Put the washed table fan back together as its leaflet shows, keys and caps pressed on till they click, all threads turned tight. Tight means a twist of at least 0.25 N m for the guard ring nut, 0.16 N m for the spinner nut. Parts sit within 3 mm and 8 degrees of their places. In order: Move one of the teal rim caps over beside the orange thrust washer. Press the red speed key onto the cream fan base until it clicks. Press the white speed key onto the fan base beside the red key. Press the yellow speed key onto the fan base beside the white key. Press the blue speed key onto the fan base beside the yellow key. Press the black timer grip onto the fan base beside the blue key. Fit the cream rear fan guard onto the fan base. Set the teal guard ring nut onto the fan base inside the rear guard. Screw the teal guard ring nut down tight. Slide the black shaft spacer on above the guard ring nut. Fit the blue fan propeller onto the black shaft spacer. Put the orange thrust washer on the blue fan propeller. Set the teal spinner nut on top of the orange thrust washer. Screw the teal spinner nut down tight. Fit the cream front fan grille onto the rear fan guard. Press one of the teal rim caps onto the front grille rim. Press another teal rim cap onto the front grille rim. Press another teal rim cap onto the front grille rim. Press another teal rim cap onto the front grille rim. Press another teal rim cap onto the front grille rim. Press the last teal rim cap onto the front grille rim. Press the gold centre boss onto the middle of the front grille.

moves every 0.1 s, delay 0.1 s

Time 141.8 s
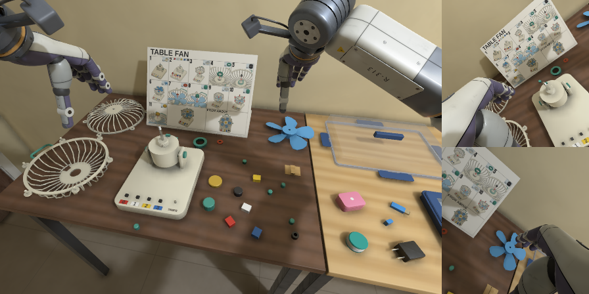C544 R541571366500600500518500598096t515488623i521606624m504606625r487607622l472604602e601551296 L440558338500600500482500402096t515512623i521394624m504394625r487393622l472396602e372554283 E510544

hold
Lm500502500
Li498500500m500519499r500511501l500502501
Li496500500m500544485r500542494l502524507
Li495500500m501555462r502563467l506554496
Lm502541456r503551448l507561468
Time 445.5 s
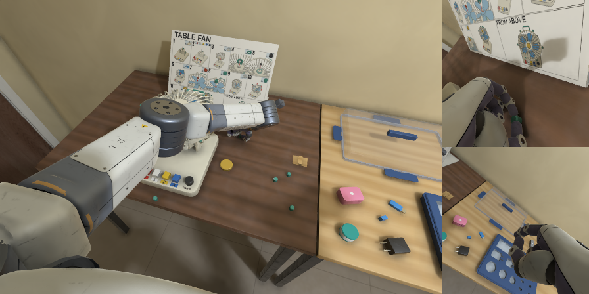C550 R627553250500600500530500595000t533578594i529610621m505541564r490538559l478537554e627563170 L522658390500600500566500425002t517466606i520443608m507455563r490458556l478459551e474581328 E517550

L490464519500513500500e478475514
L484464530500523500500
L481468536499533500500
L477469543500538500500
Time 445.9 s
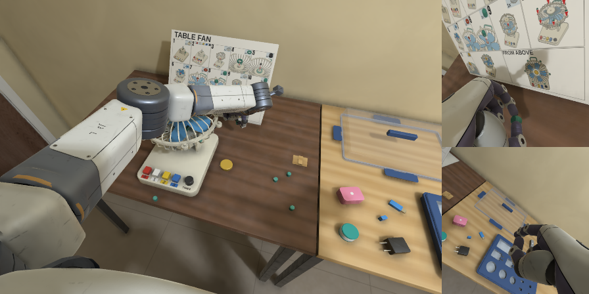C550 R627553250500600500530500595000t533578594i529610621m505541564r490538559l478537554e627563170 L517643400500600500543500410002t517466606i520443608m507455563r490457556l478458551e460571333 E517550

L475469546500537500500
L471466546500537500500
L468466541500537500500
L463464531500538499500t502494498e462485500
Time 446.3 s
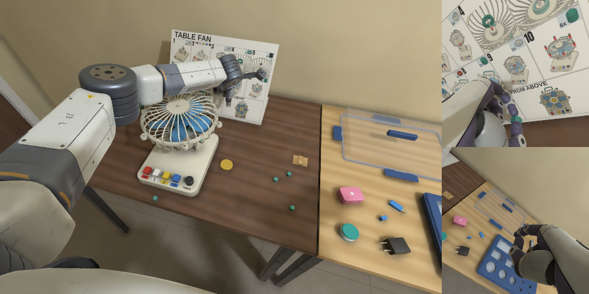C550 R627553250500600500530500595000t533578594i529610621m505541564r490538559l478537554e627563170 L507631416499600499496499400002t517466606i520443608m507455563r490457556l478458551e448565335 E517550

L459465521500538499500
L455463508501538499500
L453464495501538499500
L452465483500537499500
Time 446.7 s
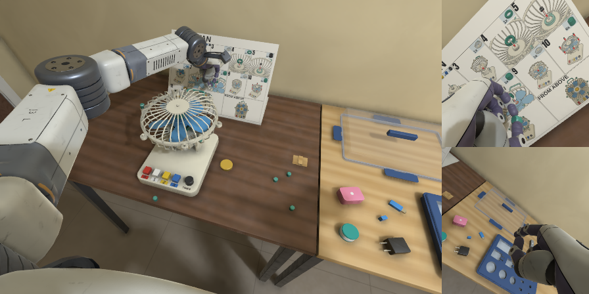C550 R627553250500600500530500595000t533578594i529610621m505541564r490538559l478537554e627563169 L493620421499600500455500411002t518466606i520443608m507455563r490457556l478458551e436562334 E517550

L452467476499537499500
L454472473499538499500
L457477472499539500500
L463489475499536500500
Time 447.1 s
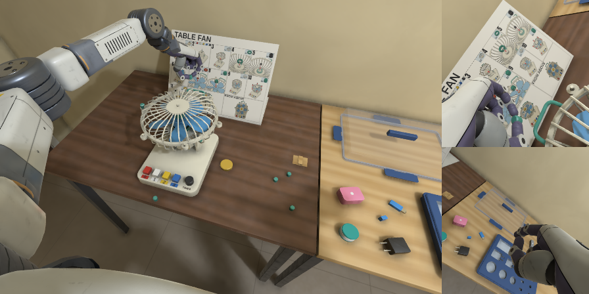C550 R627553250500600500530500595000t533578594i529610621m505541564r490538559l478537554e627563170 L474607412500600501415500447002t518466606i520443608m507455563r490457556l478458551e416561328 E517550

L469501479499530500500e489502494
L479515486499522500500e497505498
L490523493499514500500
L498520497499508500500
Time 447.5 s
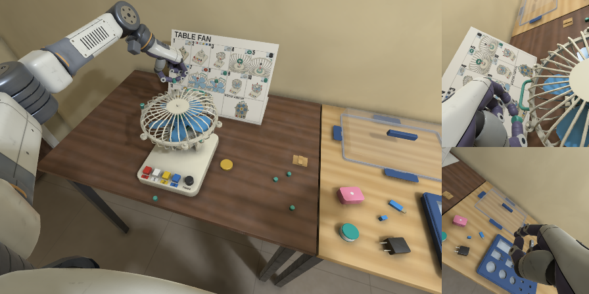C550 R627553250501600500530500595000t533578594i529610621m505541564r490538559l478537554e627563170 L465609406500600501403500476002t518466606i520443608m507455563r490457556l478458551e413563327 E517550

L501511499499503500500
hold
hold
hold
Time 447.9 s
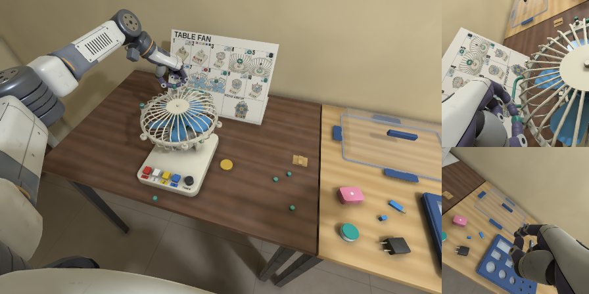C550 R627553250501600500530500595000t533578594i529610621m505541564r490538559l478537554e627563170 L465612406500600500402500478002t518466606i520443608m507455563r490457556l478458551e414564327 E517550

L500503502
L501505503
L501507502
L501506501
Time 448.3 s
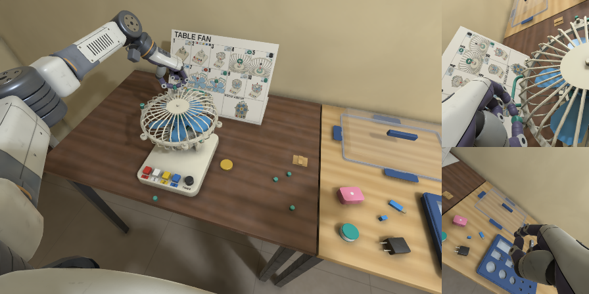C550 R627553250501600500530500595000t533578594i529610621m505541564r490538559l478537554e627563170 L465614406500600500402500478002t518466606i520443608m507455563r490457556l478458551e415564328 E517550

hold
hold
hold
hold
L500504500t501491496i501510494
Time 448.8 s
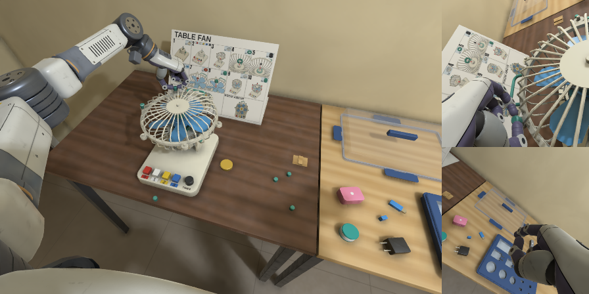C550 R627553250501600500530500595000t533578594i529610621m505541564r490538559l478537554e627563170 L465615406500600500402500478002t518466607i520443608m507455563r490457556l478458551e416565328 E517550

L500507500t502486493i502514491r500500501l500500501
L500510500i502515490
L500510500t502484492
L499510500t501484492r500500499l501500500
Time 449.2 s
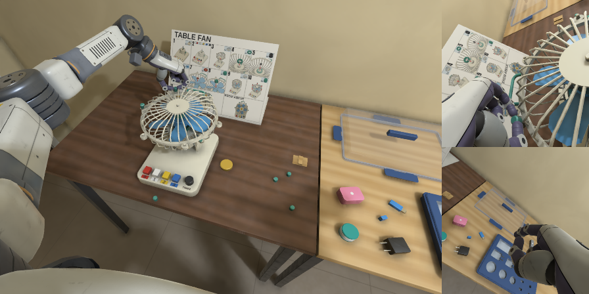C550 R627553250501600500530500595000t533578594i529610621m505541564r490538559l478537554e627563170 L465616407500600500402500478002t519467606i518443608m507455563r490457556l478458551e416566328 E517550

hold
L499506501
L499502501
L499499501
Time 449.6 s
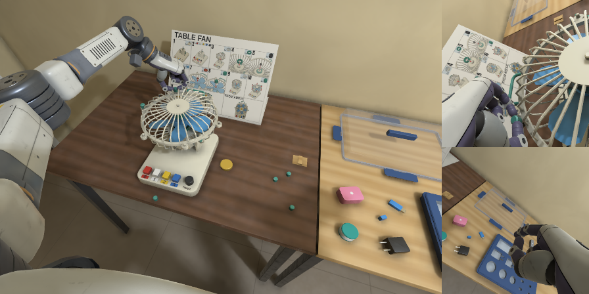C550 R627553250500600500530500595000t533578594i529610621m505541564r490538559l478537554e627563170 L465616407501600501402501478003t519467606i519443607m507455563r490457556l478458551e416566328 E517550

L499496501
hold
hold
hold
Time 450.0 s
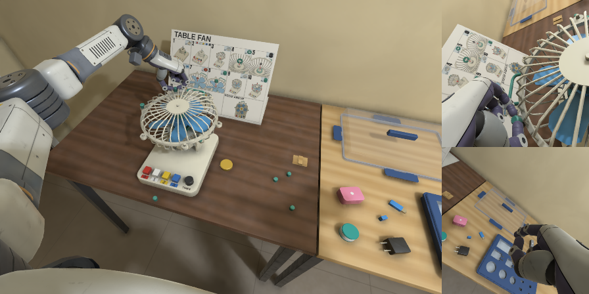C550 R627553250500600500530500595000t533578594i529610621m505541564r490538559l478537554e627563170 L465615406500600500402500478002t519466607i518443608m507455563r490457556l478458551e416565328 E517550

L500497501t500492496i502509495
Lt500501500i500501500
Lt500503500i500498500
Lt500505500i499496499
Lt499507498i498489499m500501503r500501502l500501501
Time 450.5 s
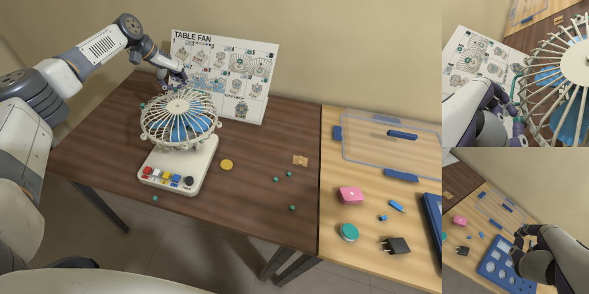C550 R627553250501600500530500595000t533578594i529610621m505541564r490538559l478537554e627563170 L465615407500600500402500478005t519468607i519442608m507455563r490457556l478458551e416565328 E517550

Lt499505500i499491500m500500506r500503503l500502504
Lm500500506r500502506l500501503
Li500499500m499500506r500501504l501501505
Lt499500500m499501505
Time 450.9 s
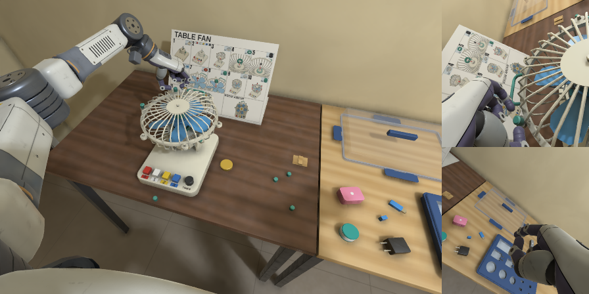C550 R627553250501600500530500595000t533578594i529610621m505541564r490538559l478537554e627563170 L465615407500600500402500478015t518474607i517432608m507456570r490460561l478460555e416565328 E517550

Lm500501504r500500502l501501504
Lr500500502l500500502
Lr500500502l500500502
Lr500500502
L500498500m500500501r500500502
L500489500r500500502
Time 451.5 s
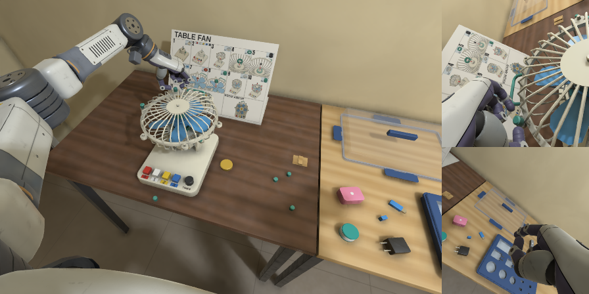C550 R627553250501600500530500595000t533578594i529610621m505541564r490538559l478537554e627563170 L465615407500600500402500478014t517474607i517432608m507457574r490460564l479461559e416565328 E517550

L500478500
L500471500
L500471500
L500480499
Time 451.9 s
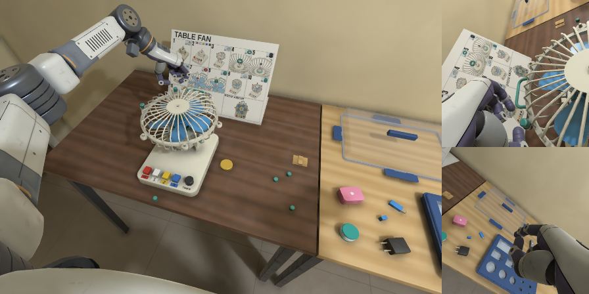C550 R627553250501600500530500595000t533578594i529610621m505541564r490538559l478537554e627563170 L465607407500600500402500478014t517474607i517432608m507457574r490460566l479461559e415562328 E517550

hold
hold
hold
hold
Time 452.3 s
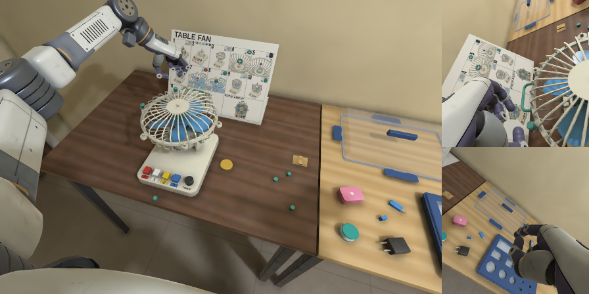C550 R627553250501600500530500595000t533578594i529610621m505541564r490538559l478537554e627563170 L465603406500600500402500478014t517474607i517432608m507457574r490460566l479461559e415561328 E517550

B500498508
B500493524
B500488542
B499484556
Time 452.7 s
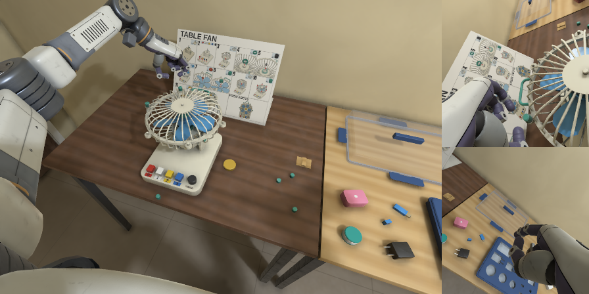C550 R627553250501600500530500595000t533578594i529610621m505541564r490538559l478537554e626563168 L465603406500600500402500478014t517474607i517432608m507457574r490460566l479461559e416561330 E517550

B498482565
B498480572
B497480573
B496481569
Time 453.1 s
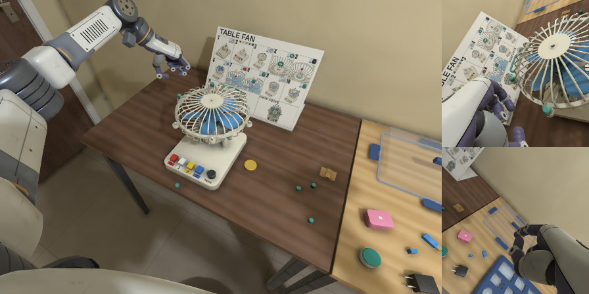C550 R627553250500600500530500595000t533578594i529610621m505541564r490538559l478537554e625563167 L465603406500600500402500478014t517474607i517432608m507457574r490460566l479461559e417561331 E517550

B496484560
B496488547
B497493531
B499497514
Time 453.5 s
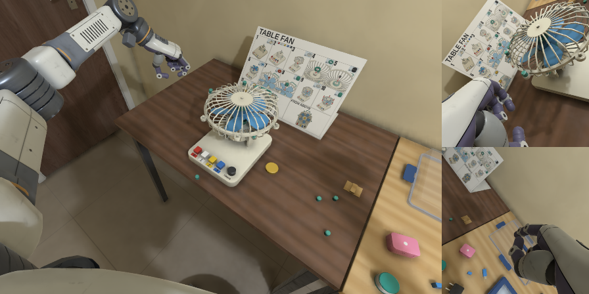C550 R627553250500600500530500595000t533578594i529610621m505541564r490538559l478537554e626563169 L465603406500600500402500478014t517474607i517432608m507457574r490460566l479461559e416561329 E517550

hold
hold
hold
hold
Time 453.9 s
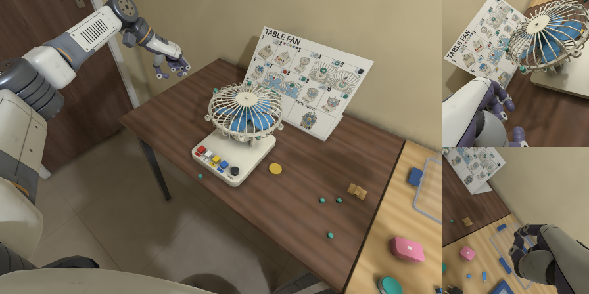C550 R627553250500600500530500595000t533578594i529610621m505541564r490538559l478537554e627563170 L465604406500600500402500478014t517474607i517432608m507457574r490460566l479461559e415561328 E517550

L503494492
L508490483501500500500
L515494467502501500500
L521504453503502501500
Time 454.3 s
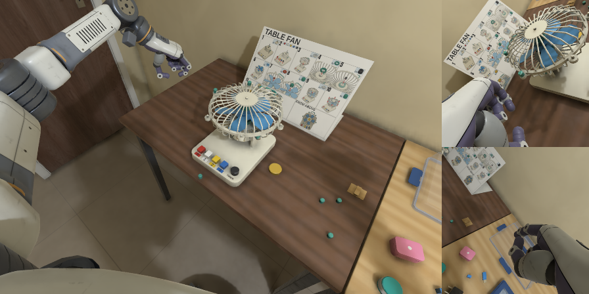C550 R627553250500600500530500595000t533578594i529610621m505541564r490538559l478537554e627563169 L467601402500600501402500478014t517474607i517432608m507457574r490460566l479461559e412560327 E517550

L525512443503502501500
L526514442503502500500
L525515443502502500500e474500480
L526515443502502500500
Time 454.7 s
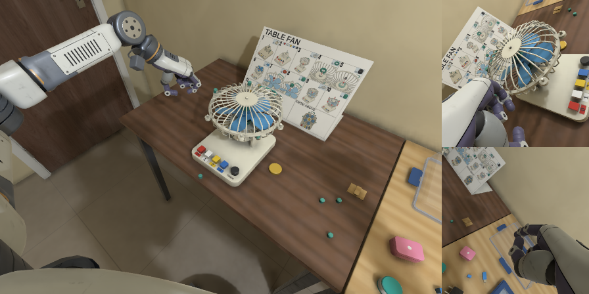C550 R627553250500600500530500595000t533578594i529610621m505541564r490538559l478537554e627563170 L476605383499600505402500481014t517474607i517432608m507457574r490460566l479461559e400563319 E517550

L526515443502502500500
L526516443
L526516444502502500500
L527516444502502500500
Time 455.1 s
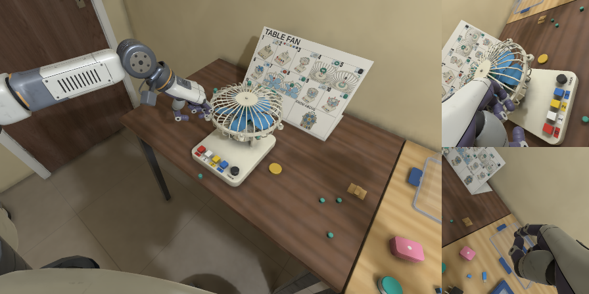C550 R627553250500600500530500595000t533578594i529610621m505541564r490538559l478537554e627563170 L485611361499600508402500482014t517474607i517432608m507457574r490460566l479461559e393563313 E517550

L529515445502502500500
L532516447502501500500
L537517450502501500500
L541517453503502500500
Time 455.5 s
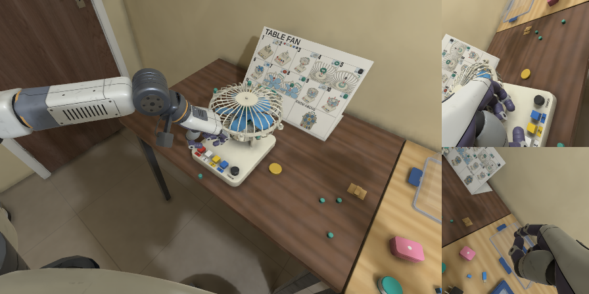C550 R627553250501600500530500595000t533578594i529610621m505541564r490538559l478537554e627563170 L496617341498599511401500484014t517474607i517432608m507457574r490460566l479461559e393565313 E517550

L544516458e535517523
L548516461503502500500
L551516466
L553517469503502501500
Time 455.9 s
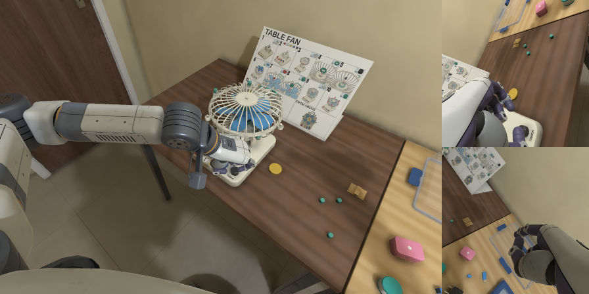C550 R627553250501600500530500595000t533578594i529610621m505541564r490538559l478537554e627563170 L515624323498599515401500487014t517474607i517432608m507457574r490460566l479461559e410575323 E517550

L555516473
L557516475503502500500
L558515477503501500500e566522510
L558515477503502500500e566519505
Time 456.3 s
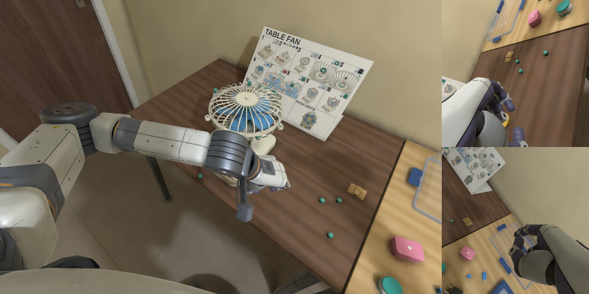C550 R627553250501600500530500595000t533578594i529610621m505541564r490538559l478537554e627563170 L533629315498598518401500489014t517474607i517432608m507457574r490460566l479461559e428582328 E517550

L558515477503502500500e565517500
L557516477503502500500e564517494
L557516478503501500500e562515490
L557517478503501500500e560513486
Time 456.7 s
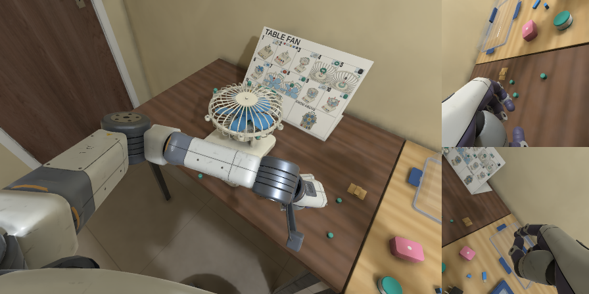C550 R627553250501600500530500595000t533578594i529610621m505541564r490538559l478537554e627563170 L558636305497598522400499491014t517474607i517432608m507457574r490460566l479461559e459591327 E517550

L556519478503502500500e557512482
L552522479503502499500e551512479
L539526485e535517479
L522528491502501499500e516525478
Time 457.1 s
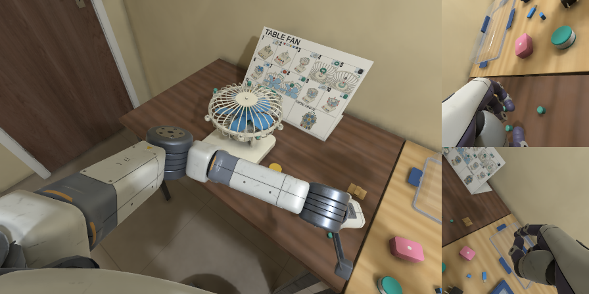C550 R627553250501600500530500595000t533578594i529610621m505541564r490538559l478537554e627563170 L577644297498597525400500493014t517474607i517432608m507457574r490460566l479461559e478595319 E517550

L508520497e503522484
L502509499
hold
hold
